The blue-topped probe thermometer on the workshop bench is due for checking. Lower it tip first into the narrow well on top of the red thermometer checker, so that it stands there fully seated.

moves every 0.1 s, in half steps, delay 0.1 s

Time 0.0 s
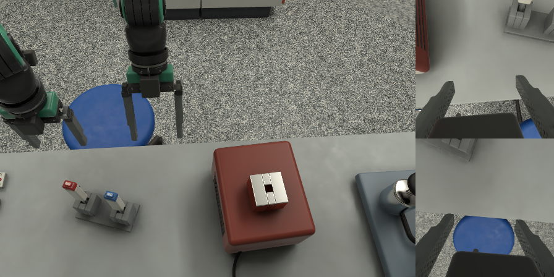C562 R435647322500600500400500492080e409543357 L483646326504588452400500492080e476566411

hold
B501500494
B504501480
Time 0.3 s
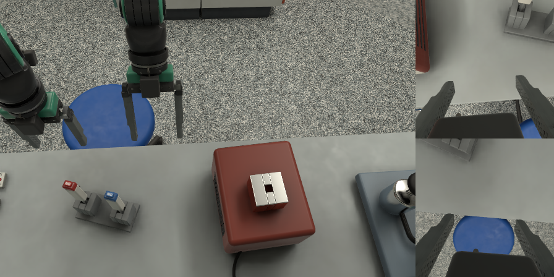C562 R434647322500600500400500493080e409543357 L483646326504588452400500493080e476566410

B507501462
B510501446
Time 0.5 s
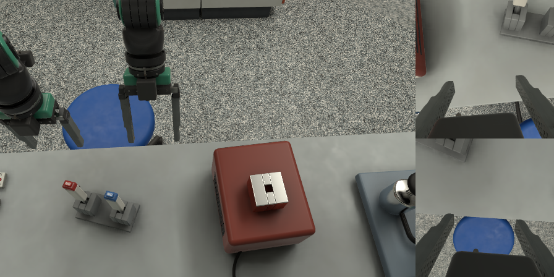C562 R429647320500600500400500499080e407543357 L478646321501588452400500499080e477566407

B511501437
B511501436
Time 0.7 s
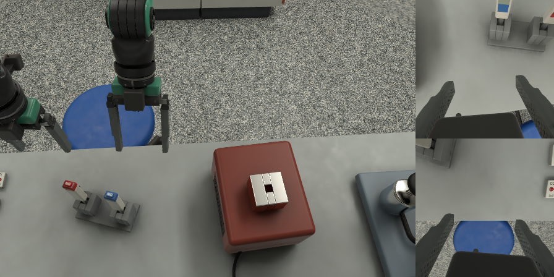C562 R422647318500600500400500508080e403543357 L470646314496588452400500508080e477566400

B510501444
B508501458
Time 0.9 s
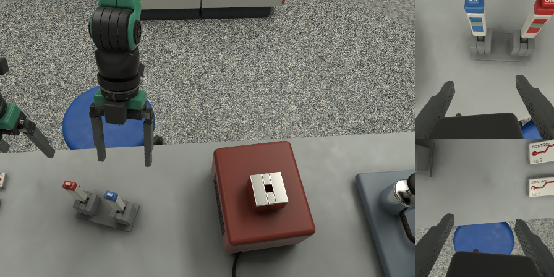C562 R417647317500600500401500514080e400543357 L465646310493588453401500514080e477566394

B504501478
hold
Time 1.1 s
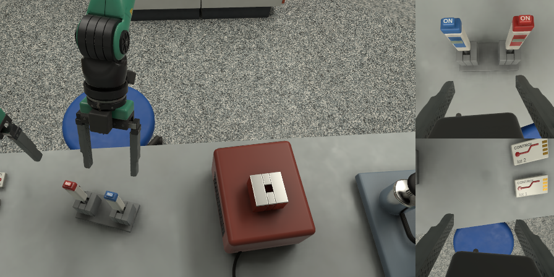C562 R413647316500600500402500519080e398543357 L461646307491588453402500518080e477566391

hold
hold
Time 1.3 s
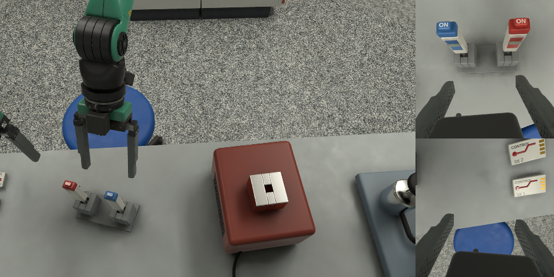C562 R414647316500600500402500518080e398543357 L461646308491588453402500518080e477566391

hold
hold
L508502488493502501475
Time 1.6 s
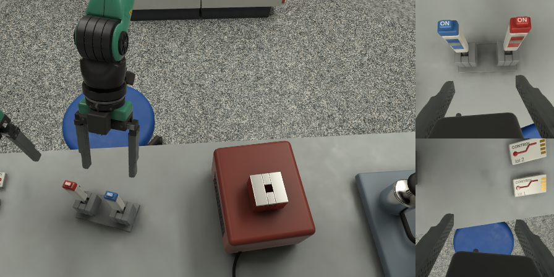C562 R414647316500600500402500518080e398543357 L461646308491588453402500518080e477566391

L514506476484504503500
L519508464475506507500
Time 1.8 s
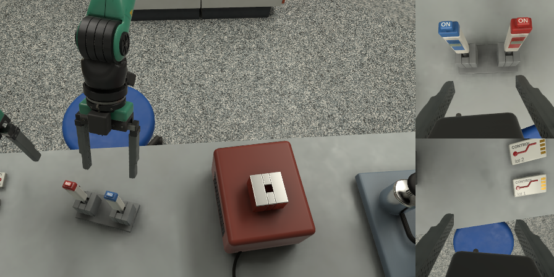C562 R414647316500600500402500518080e398543357 L462647306490586450402500519079e477566391

L520508461471506508500
L519508454468506508500
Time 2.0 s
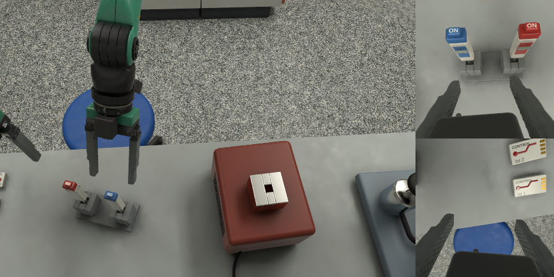C562 R414647316500600500402500518080e398543357 L464647302487581443402499521055e477566390

L519512448471506506500
L513518437478502502500
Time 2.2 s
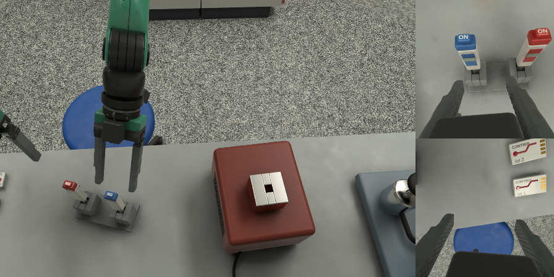C562 R414647316500600500402500518080e398543357 L466648298484575436403499523055e477566387

L505524434
L496524441
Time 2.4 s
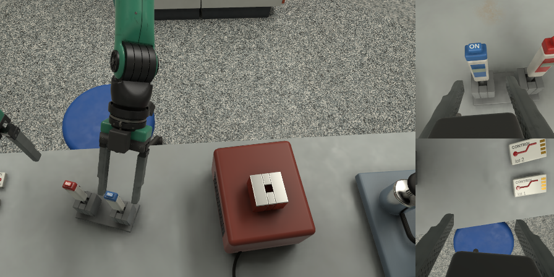C562 R414647316500600500402500518080e398543357 L466650292484572432403500523055e477565380

L492520455
L495514475
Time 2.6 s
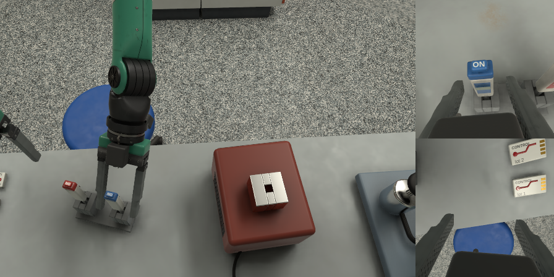C562 R414647316500600500402500518080e398543357 L466652287484572432403500523055e476564372

hold
hold
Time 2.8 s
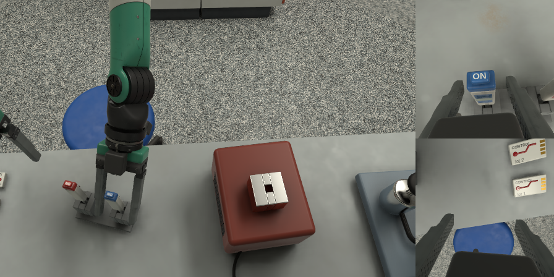C562 R414647316500600500402500518080e398543357 L466653286484572432403500523055e476563369

hold
hold
L500500500500500500460
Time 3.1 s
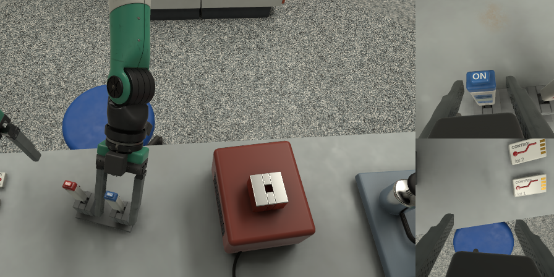C562 R414647316500600500402500518080e398543357 L466653286484572432403500523055e476563369

L500500500500500500460
L500500500500500500460
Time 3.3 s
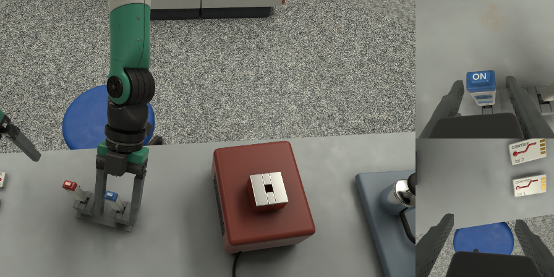C562 R414647316500600500402500518080e398543357 L466653286484572432403500523037e476563369

L500500500500500500463
hold
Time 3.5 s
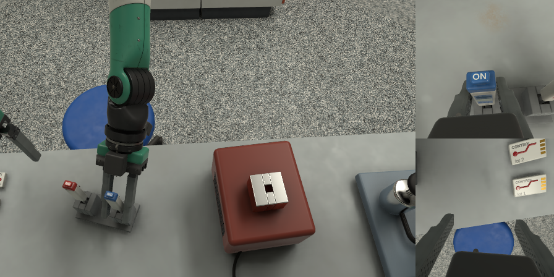C562 R414647316500600500402500518080e398543357 L466653286484572432403500523021e476563369

hold
L497496500
